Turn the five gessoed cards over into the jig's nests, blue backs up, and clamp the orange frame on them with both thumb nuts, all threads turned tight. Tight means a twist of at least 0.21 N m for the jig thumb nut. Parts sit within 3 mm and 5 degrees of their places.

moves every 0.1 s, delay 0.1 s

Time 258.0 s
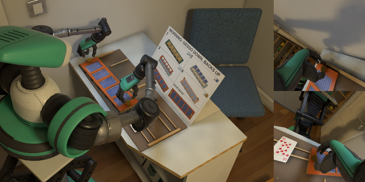C548 R495812518500600500405500468036t514521624i524572625m506573626r490540566l479539559e511753448 L439812596500600499600500494036t515479624i524428626m506428625r490460566l479461559e399742545

R499506500t501503500i499499500m500498499 L501505497t500498500i500502500m500501500
R499512500t501513498i499494499m500493498r500500498l500500499 L503511494501500501500t501490499i499506499m500505499r500499499l500500499
R499516500t501503500i500499500m500498500r500500499l500499500 L503516494t500498500i500502500m500502500r500499500l500501500
R500515500t501512497i500494499m500493498r500500498l500500499 L502515496i500499500l500500501
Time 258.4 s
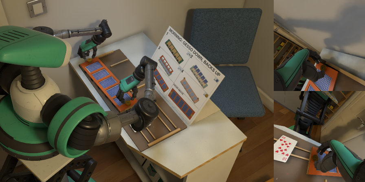C548 R495815518500600500405500469025t515528623i523569625m506568624r490540565l479539559e510754449 L440815595500600500600500494027t515473624i523432625m506431625r490460565l479461559e400743545

R500513499t500495501i500501501m500502501r500500501l500500501 L500512498r500500501l500500501
R499509500i500502501 L500509499i500499500m500499500
R499505500t499491502 Lt500501500
hold
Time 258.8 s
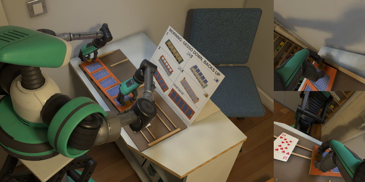C548 R495820518500600500405500468029t515525624i524570626m506570625r490540566l479539560e509755450 L440820594499600500600501494031t515476624i524430625m506430625r490459566l479461560e402746543

Rt500499500
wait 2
R500500498t500506500i500494500m500495500 L500500501t500496500i500505500m500505500
Rt500505500 L500500502500500499500
R500500498t500505500i500494500m500495500 Lt500496500i500505500m500505500
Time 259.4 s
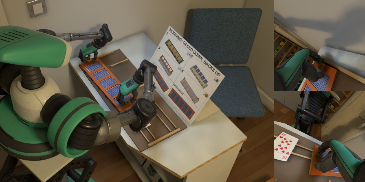C548 R495820518500600500405500468029t515524624i524569626m506569625r490540566l478539560e508755450 L440820594500600500600501494030t515476624i524431625m506431625r490459566l479461560e402746543

Rt500505500i500494500m500499500 Lt500497500i500505500m500505500
Rt500507498i500496498m500497498 Lt500501500i500505500m500500499
Rt502520493i498490496m500490496r500500498l500500498 Lt501494499i499503499m500503499r500500499l500500499
R500501500t503526490i498488495m500488495r500500497l501500497 L501501500t502480494i498508497m500510496r500500497l500500498
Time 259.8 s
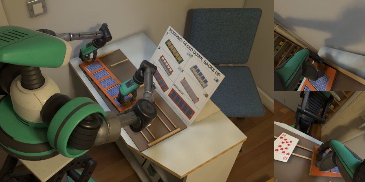C548 R495820518500600500405500469021t515528624i524564625m506565625r490540566l478539560e509756449 L440820594500600500600500494023t515474624i524436626m506435625r490459566l479461560e402746543

R500502500r500500497 L501502500t503474491i498511496m499513495l501500497
R500503500i498487496m499488495r500500497l501501497 L500503500r500500497
R500504499t502526491i498486496m499487495r500500497 L500504500t503474490i498514495m499514494r500500497l501499497
R500505499t503529488i497484495m500486494r500500497l500500498 L500505500t504471488i498515494m500515493r500500497
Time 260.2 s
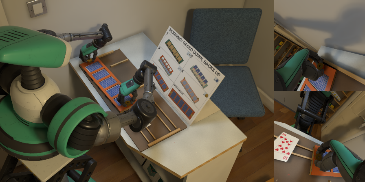C548 R495821518500600500405500469019t515530624i524564625m506564624r490540562l479540556e508756449 L440820595500600500600500494019t515470624i524437625m505436625r490460563l479461557e402746543

R500506500t504532486i497483494m500485494r500500497l500500498 L500506500t504468486i498517494m500517493r500500497l500500498
Rt504534485i497483494m500484494l500500498 Lr500500497l500500498
Rr500501497l500501498 Li497516494l500499498
Rl500501498 Lr500499497l500499498
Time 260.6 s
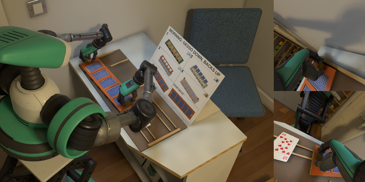C548 R495821518500600501405500468018t516530624i524563625m506564625r490540559l479540553e508756450 L440820594500600501600500494018t514470623i525437625m506436625r490460559l479460554e403746543

hold
hold
R500506499499508500500m499484493r500502499l500501499 Lt505468486r499499499l500499499
R500506499499516500500e510505485
